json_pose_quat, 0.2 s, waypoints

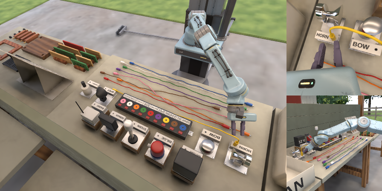R 790 443 77, 73 33 -60, 42 -91 0, 23. Camera 1246 317 768, -51 -38 -77, -51 86 -9
{"arm": {"position": [0.790, 0.443, 0.077], "rotation": [0.095, -0.874, -0.193, -0.436], "gripper": 0.023}}

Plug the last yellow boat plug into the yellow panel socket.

{"arm": {"position": [0.760, 0.445, 0.116], "rotation": [0.080, -0.911, -0.199, -0.352], "gripper": 0.018}}
